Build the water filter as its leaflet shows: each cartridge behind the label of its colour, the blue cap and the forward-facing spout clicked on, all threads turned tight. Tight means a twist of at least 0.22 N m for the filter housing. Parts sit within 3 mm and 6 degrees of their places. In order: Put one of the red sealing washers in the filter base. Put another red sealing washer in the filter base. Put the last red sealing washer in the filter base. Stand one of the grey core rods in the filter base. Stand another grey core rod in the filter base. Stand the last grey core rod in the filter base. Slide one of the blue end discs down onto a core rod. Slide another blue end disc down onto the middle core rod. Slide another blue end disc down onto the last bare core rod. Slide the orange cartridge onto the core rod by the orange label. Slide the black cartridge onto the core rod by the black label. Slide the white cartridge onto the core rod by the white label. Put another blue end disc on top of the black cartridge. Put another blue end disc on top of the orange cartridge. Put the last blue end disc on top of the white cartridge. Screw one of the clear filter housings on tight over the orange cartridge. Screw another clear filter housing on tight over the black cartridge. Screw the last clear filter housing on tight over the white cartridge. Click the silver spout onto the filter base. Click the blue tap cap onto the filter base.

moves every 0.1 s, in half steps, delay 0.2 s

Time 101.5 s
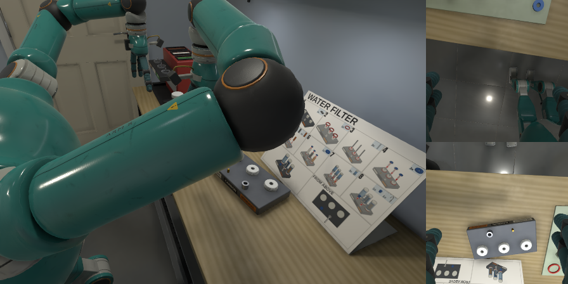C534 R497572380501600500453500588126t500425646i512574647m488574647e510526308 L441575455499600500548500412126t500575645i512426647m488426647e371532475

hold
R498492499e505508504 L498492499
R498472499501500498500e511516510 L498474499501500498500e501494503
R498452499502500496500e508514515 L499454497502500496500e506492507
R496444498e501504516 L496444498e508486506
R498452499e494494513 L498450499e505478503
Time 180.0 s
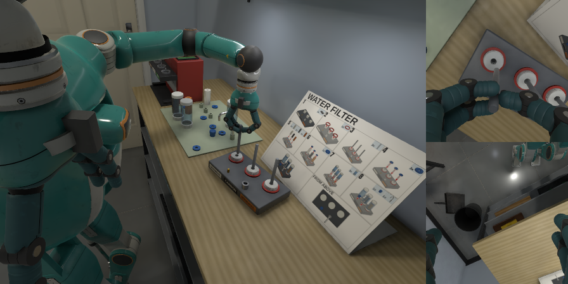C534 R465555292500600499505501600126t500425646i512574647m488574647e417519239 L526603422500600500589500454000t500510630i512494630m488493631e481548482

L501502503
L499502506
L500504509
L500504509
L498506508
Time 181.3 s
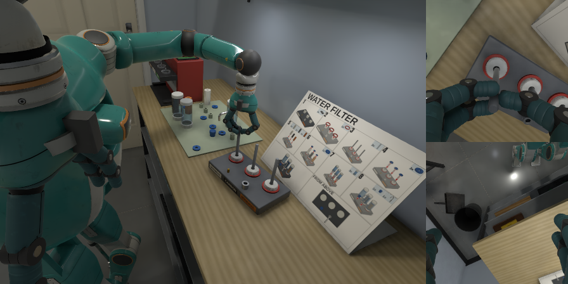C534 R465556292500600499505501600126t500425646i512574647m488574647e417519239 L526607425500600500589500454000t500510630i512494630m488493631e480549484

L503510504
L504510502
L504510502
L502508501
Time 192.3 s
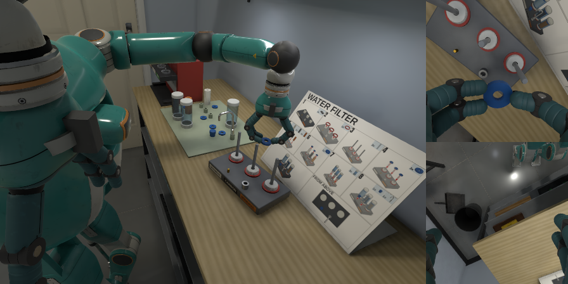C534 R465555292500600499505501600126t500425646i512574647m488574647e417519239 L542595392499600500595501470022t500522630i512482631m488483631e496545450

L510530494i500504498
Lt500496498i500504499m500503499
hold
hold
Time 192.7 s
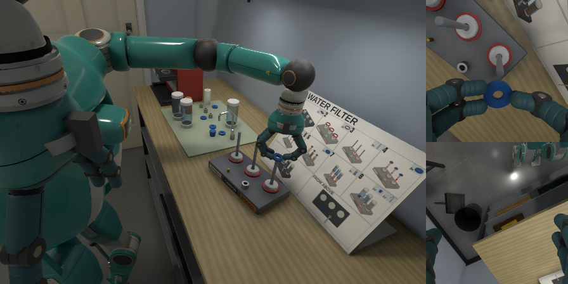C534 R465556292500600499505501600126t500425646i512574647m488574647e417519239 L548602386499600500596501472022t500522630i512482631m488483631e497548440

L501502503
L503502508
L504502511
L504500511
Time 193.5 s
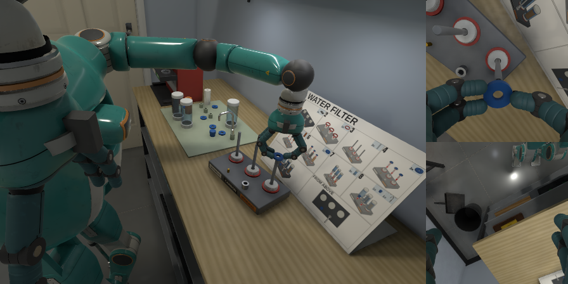C534 R465556292500600499505501600126t500425646i512574647m488574647e417519239 L549602388500600500596500471022t500522630i512482631m488483631e497548442

L503504508
L504506506
L502508505
L501510503
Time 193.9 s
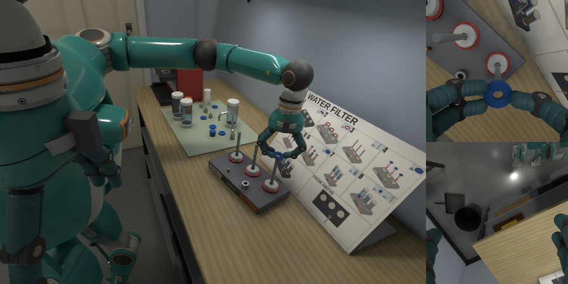C534 R465555292500600499505501600126t500425646i512574647m488574647e417519239 L549603390500600500596500471022t500522630i512482631m488483631e497549443

L500510500
L500510500
L500510500
L500500500
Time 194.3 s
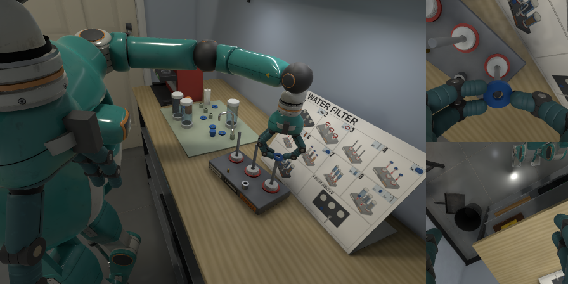C534 R465556292500600499505501600126t500425646i512574647m488574647e417519239 L550605391500600500596500471022t500522630i512482631m488483631e497550443

Lt500495498i500504498
hold
hold
hold
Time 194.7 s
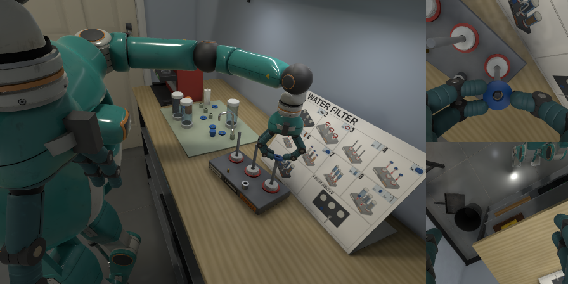C534 R465556292500600499505501600126t500425646i512574647m488574647e417519239 L550605391500600500596500471022t500522629i512482631m488484630e497550443

hold
hold
L498484499
L497468496
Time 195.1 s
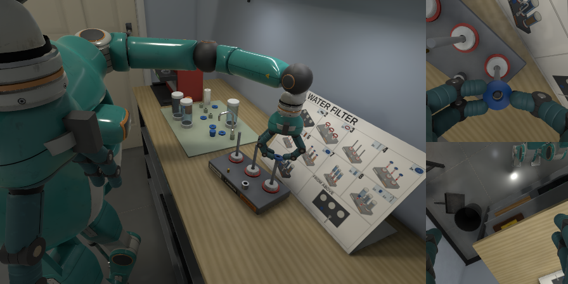C534 R465555292500600499505501600126t500425646i512574647m488574647e417519239 L550605391500600500596500471022t500522630i512482631m488484630e497550443

L496470489i500505497
L495486482
L493500477502498501500i500506497
L493510477
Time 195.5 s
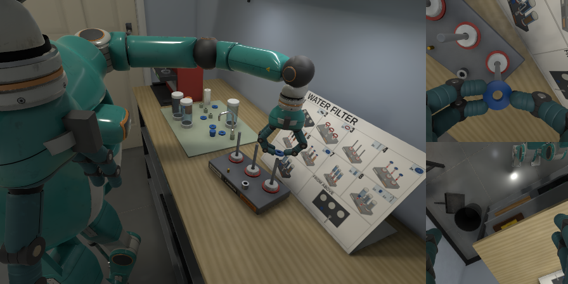C534 R465555292500600499505501600126t500425646i512574647m488574647e417519239 L549601389500600500596500472022t500522630i512482631m488484630e497547443

L496510485t500495497
hold
Lt500494497
hold
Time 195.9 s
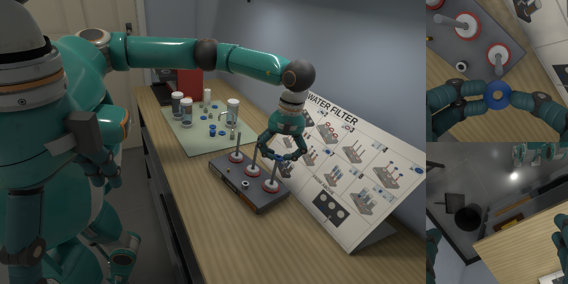C534 R465556292500600499505501600126t500425646i512574647m488574647e417519239 L548602385499600500596501472022t500522630i512482631m488484630e497548439

hold
L502502505
L502502510
L504502511
L504502511
L504504511
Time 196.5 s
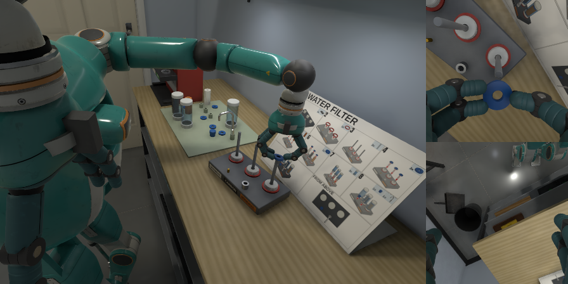C534 R465556292500600499505501600126t500425646i512574647m488574647e417519239 L548602386500600500596501472022t500522630i512482631m488484630e497548440

L504504511
L504504511
L504504511
L502506510
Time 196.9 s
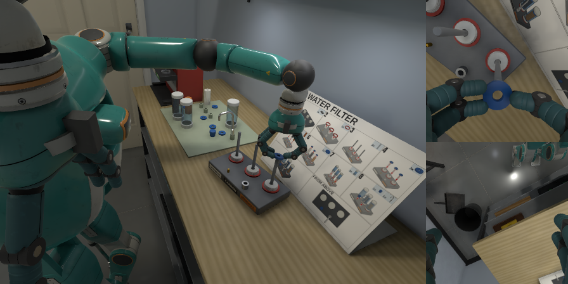C534 R465556292500600499505501600126t500425646i512574647m488574647e417519239 L549603388499600500596501472022t500522630i512482631m488484630e497548441

L501506507
L501508503
L502510501
L500512500
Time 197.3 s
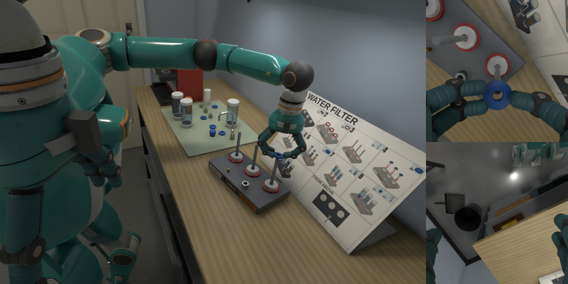C534 R465556292500600499505501600126t500425646i512574647m488574647e417519239 L550604391500600500596501472022t500522630i512482631m488484630e497549443

L500512500
L500512500
L500512500
hold
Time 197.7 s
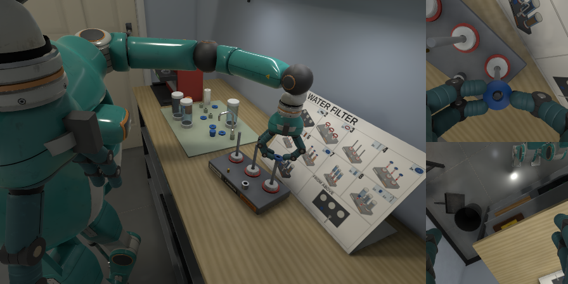C534 R465556292500600499505501600126t500425646i512574647m488574647e417519239 L550606391500600500596501472022t500522630i512482631m488484630e497550443

L500502500
hold
hold
L497522496498500495500
L496546494497500488500
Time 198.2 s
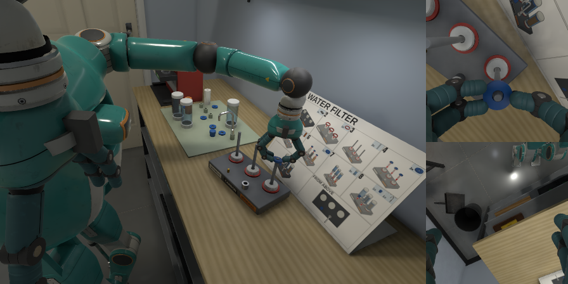C534 R465555292500600499505501600126t500425646i512574647m488574647e417519239 L550608391500600500596501472022t500522630i512482631m488484630e497551443

L497566496496500485500
L498572499495500487500
L499566502
L500550500499500497500t500496498i500505498
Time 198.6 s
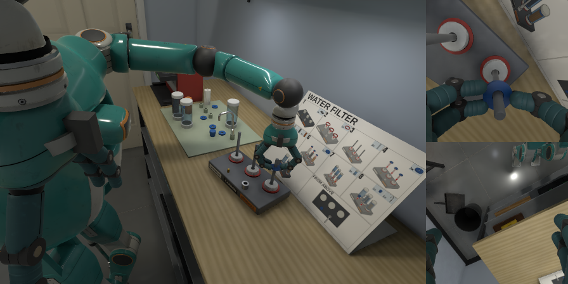C534 R465556292500600499505501600126t500425646i512574647m488574647e417519239 L549616390507600499596493472022t500522630i512482631m488484630e496555446

L501526498t500499499i500502499m500501500
L500510500t500501500i500499500m500499500
Lt500502500i500497500m500498500
Lt500504500i500496500m500496500
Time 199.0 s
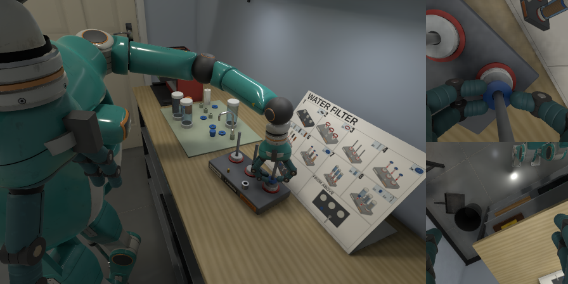C534 R465556292500600499505501600126t500425646i512574647m488574647e417519239 L549627390510599498596490472022t500522630i512482631m488484630e495561447

Lt500505500i500494500m500492500
Lt500503500
hold
hold
